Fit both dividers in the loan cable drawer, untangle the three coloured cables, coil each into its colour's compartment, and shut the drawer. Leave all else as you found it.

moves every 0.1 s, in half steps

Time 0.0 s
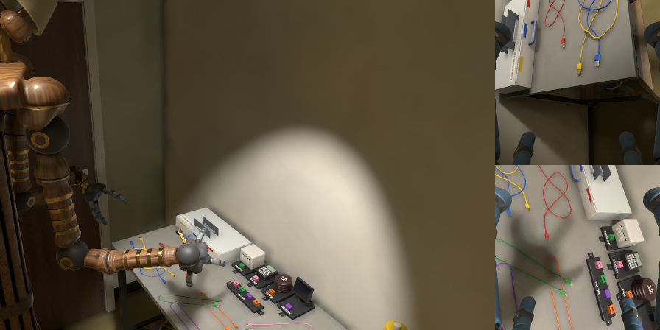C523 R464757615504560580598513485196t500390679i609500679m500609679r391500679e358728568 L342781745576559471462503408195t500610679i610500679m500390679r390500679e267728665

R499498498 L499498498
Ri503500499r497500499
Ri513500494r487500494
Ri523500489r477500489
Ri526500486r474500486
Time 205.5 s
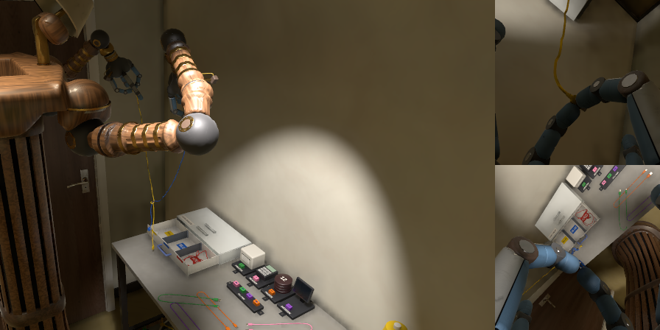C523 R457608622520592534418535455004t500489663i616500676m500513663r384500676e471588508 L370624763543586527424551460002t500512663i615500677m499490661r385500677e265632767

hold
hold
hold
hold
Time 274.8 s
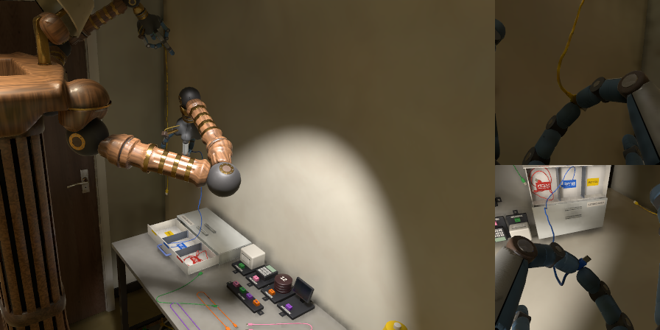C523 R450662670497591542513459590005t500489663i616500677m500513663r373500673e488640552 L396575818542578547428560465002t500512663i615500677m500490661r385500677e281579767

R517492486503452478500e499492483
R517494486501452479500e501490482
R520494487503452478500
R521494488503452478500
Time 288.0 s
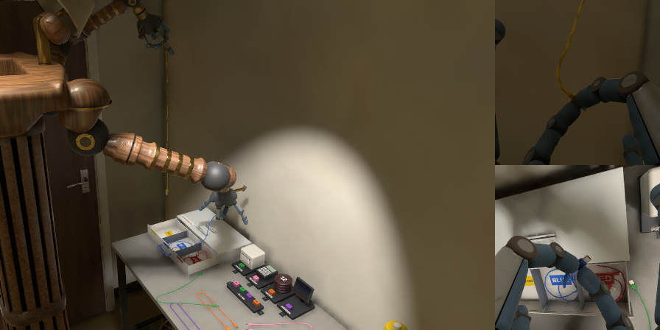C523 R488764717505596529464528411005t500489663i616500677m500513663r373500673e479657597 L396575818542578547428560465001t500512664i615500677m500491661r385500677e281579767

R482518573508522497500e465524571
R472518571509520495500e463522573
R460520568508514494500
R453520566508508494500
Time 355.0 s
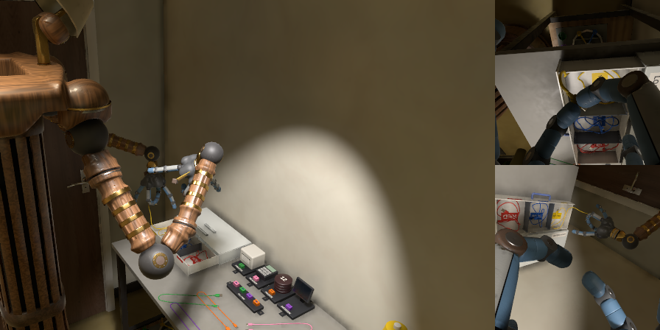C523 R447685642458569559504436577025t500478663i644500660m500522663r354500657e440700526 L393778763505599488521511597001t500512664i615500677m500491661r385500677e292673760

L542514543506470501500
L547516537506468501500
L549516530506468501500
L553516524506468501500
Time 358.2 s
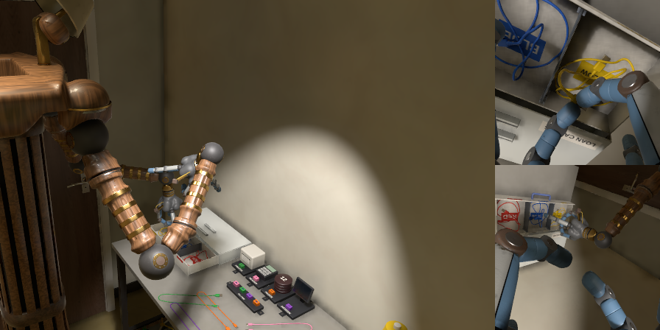C523 R447685641458569559504436577025t500478663i644500660m500522663r354500657e440701526 L419797743511599503406512468001t500512664i615500677m500491661r385500677e309708727

L483506501499478498500
L486506501500482500500
L490504500500486500500
L492502499500492500500
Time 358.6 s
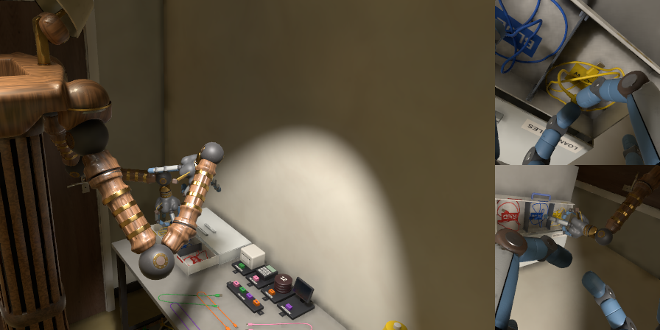C523 R447685641458569559504436577025t500478663i644500660m500522663r354500657e440700526 L417798744511599504412512454001t500512664i615500677m500491661r385500677e307711723

L494500499500496500500
hold
hold
L497502502500498500500
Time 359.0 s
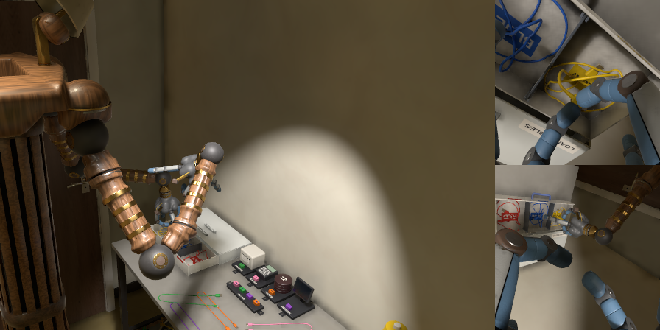C523 R447685641458569559504436577025t500478663i644500660m500522663r354500657e440700526 L416798744511599504413512452001t500512664i615500677m500491661r385500677e307711723

L494508505497496500500
L490512503496494501500
L487516503496494501500
L488518502493494501500
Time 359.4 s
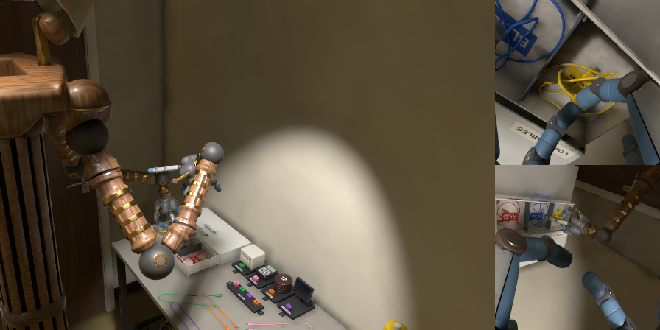C523 R447685641458569559504436577025t500478663i644500660m500522663r354500657e440701526 L415801745510599502415510449001t500512664i615500677m500491661r385500677e307712722

L490518500490494503500
L489520499489496506500
L489520499489498506500
L487518503489498506500
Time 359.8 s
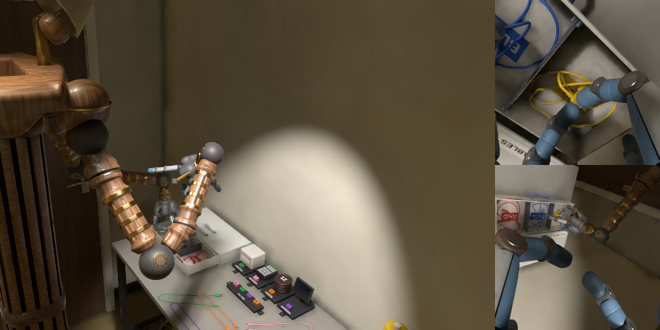C523 R447685641458569560504436577025t500478663i644500660m500522663r354500657e440701526 L413806744507600494416503445001t500512664i615500677m500491661r385500677e309712722

L485516504488498507500
L487516506488498507500
L490516510488498507500
L492512512488498507500
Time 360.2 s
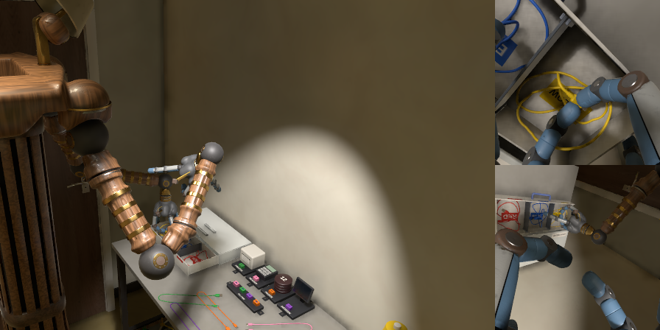C523 R447685641458569559504436577025t500478663i644500660m500522663r354500657e440701526 L410810746502599485417493444001t500512664i615500677m500491661r385500677e314710725

L495510509491500507500
L498508507494500505500t500490492m501511492
L498504504496500501500
L497500502m500512491
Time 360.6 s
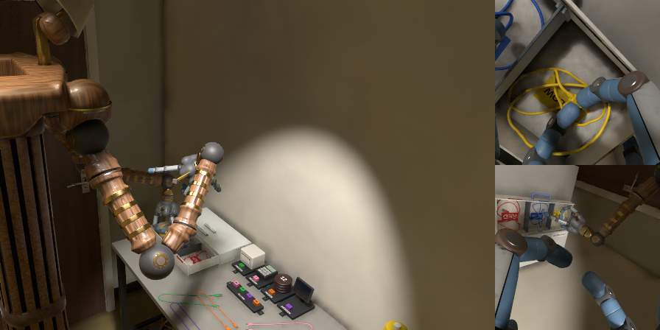C523 R447685642458569559504436577025t500478663i644500660m500522663r354500657e440701526 L410812747498598479418486445001t500512664i615500677m500491661r385500677e318708727

L496498501500500500500
hold
hold
Lr499500500
Lt500495494i508500497m501506494r492500496
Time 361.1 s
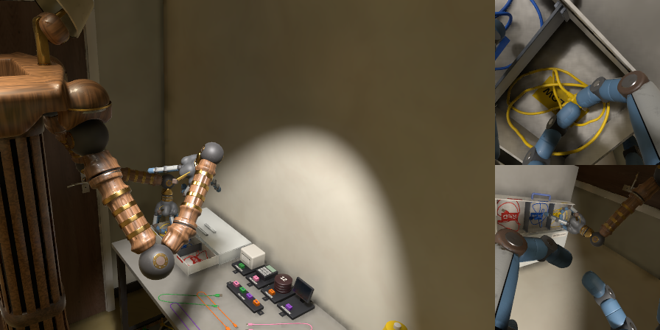C523 R447685641458569560504436577025t500478663i644500660m500522663r354500657e440701526 L409812747498598479418486445001t500512664i615500677m499491661r385500677e319708727

Lt500504497i520500489m501495499r480500489
Lt500510499i523500486m500488501r478500486
Lt500510500i519500487m500486503r479500486
Lt500507502i514500490m500490503r486500489
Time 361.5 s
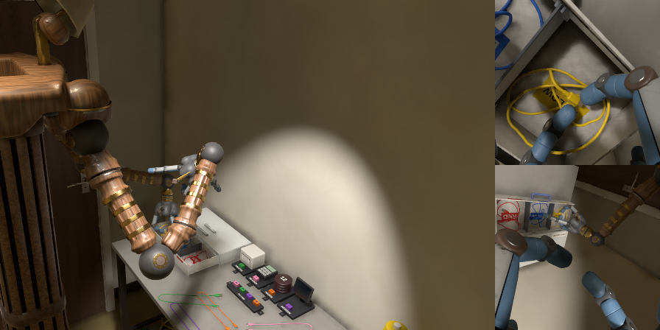C523 R447685641458569559504436577025t500478663i644500660m500522663r354500657e440701526 L409812747498598479418486445019t500520662i638500664m500482661r362500664e319708727

Li508500493r492500494
Lr496500497
L499496498i502500498
L497482500
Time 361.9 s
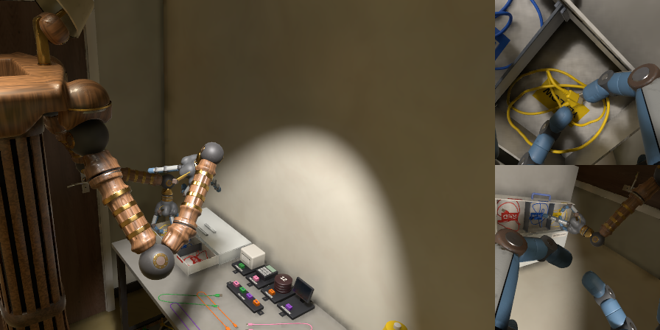C523 R447685641458569559504436577025t500478663i644500660m500522663r354500657e440701526 L409812747498598479418486445025t500523663i642500661m500477663r353500657e318708727

L497464500
L497448500e490490516
L497438500e488488520
L499434498
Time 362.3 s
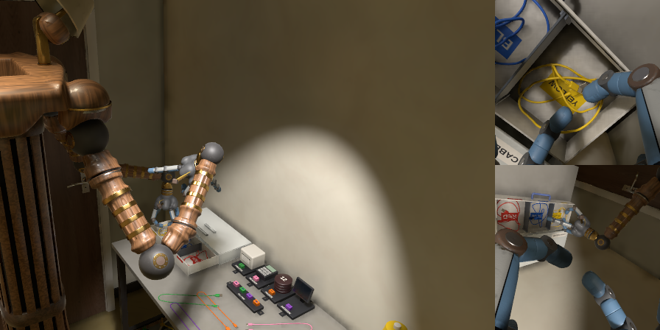C523 R447685641458569560504436577025t500478663i644500660m500522663r354500657e440701526 L409801747498598479418487445025t500523663i644500659m500477663r354500658e314707729

L499438498
L500460500e503504495
Le513516474
Le518522465
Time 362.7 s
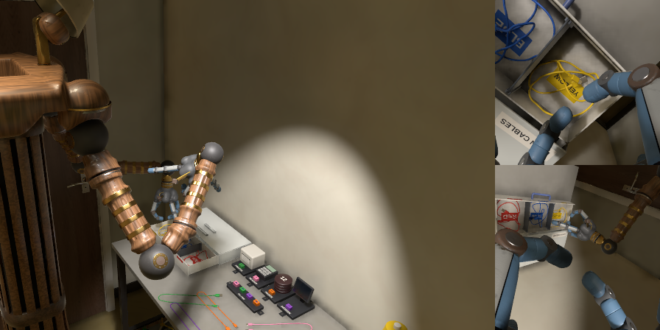C523 R447685641458569559504436577025t500478663i644500660m500522663r354500657e440701526 L410793748498598479418487445025t500523663i644500659m500477663r354500658e313708727

Le518522465
Le518520465
Le518518465
Le519516467
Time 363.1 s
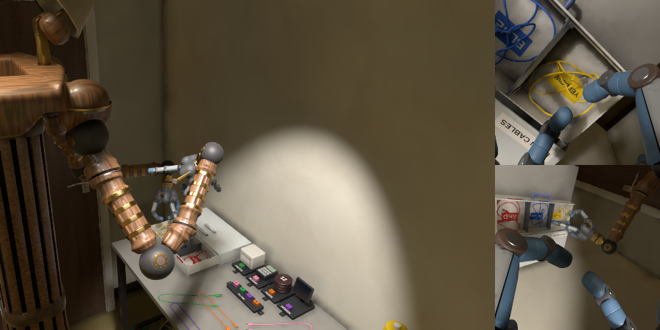C523 R447685641458569559504436577025t500478663i644500660m500522663r354500657e440700526 L410793747498598478418486445025t500523663i644500659m500477663r354500658e316713719

Le519514469
L497498500e519512472
Le519510472
Le518510475
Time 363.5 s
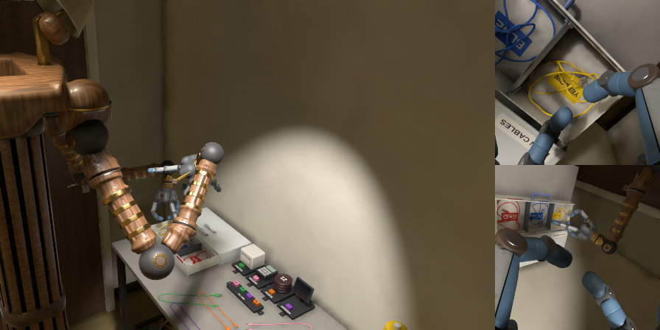C523 R447685641458569559504436577025t500478663i644500660m500522663r354500657e440700526 L409793747498598478418486445025t500523663i644500659m500477663r354500658e320717711

Le518508478
Le518508478
Le519506479
Le518504481
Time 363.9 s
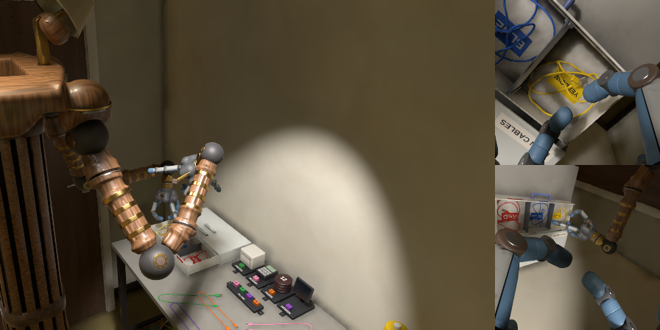C523 R447685641458569559504436577025t500478663i644500660m500522663r354500657e440701526 L409793747498598478418486445025t500523663i644500659m500477663r354500658e323719705

Le518504483
Le516504485
Le516502485
Le517500486
